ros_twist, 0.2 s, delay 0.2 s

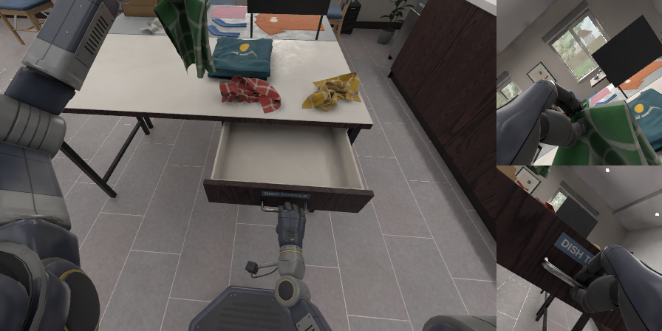R 414 -76 690, 79 0 -61, 61 1 79, 0, tips 15 41 123, 21 49 125, 5 45 123, -12 48 121, -28 55 109. L 774 249 1142, 64 -6 -77, -76 6 -64, 0, tips 16 -46 121, 21 -60 125, 4 -59 124, -13 -55 122, -27 -57 109. Base. Head 5 52. Camera 108 7 1302, 61 5 -79, 9 -100 0

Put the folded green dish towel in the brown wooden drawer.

right_twist: {linear: {x: -0.009, y: 0.001, z: 0.000}, angular: {x: 0.00, y: 0.00, z: 0.00}}
right_gripper: {position: 0.000}
right_thumb: {thumb_x: 0.000, thumb_y: 0.000, thumb_z: 0.000}
right_index: {index_x: 0.000, index_y: 0.000, index_z: 0.000}
right_middle: {middle_x: 0.000, middle_y: 0.000, middle_z: 0.000}
right_ring: {ring_x: 0.000, ring_y: 0.000, ring_z: 0.000}
right_little: {little_x: 0.000, little_y: 0.000, little_z: 0.000}
left_twist: {linear: {x: 0.000, y: 0.000, z: 0.000}, angular: {x: 0.00, y: 0.00, z: 0.00}}
left_gripper: {position: 0.000}
left_thumb: {thumb_x: 0.000, thumb_y: 0.000, thumb_z: 0.000}
left_index: {index_x: 0.000, index_y: 0.000, index_z: 0.000}
left_middle: {middle_x: 0.000, middle_y: 0.000, middle_z: 0.000}
left_ring: {ring_x: 0.000, ring_y: 0.000, ring_z: 0.000}
left_little: {little_x: 0.000, little_y: 0.000, little_z: 0.000}
cmd_vel: {linear: {x: 0.000, y: 0.000}, angular: {z: 0.00}}
head: {pan: 0.00, tilt: 0.00}
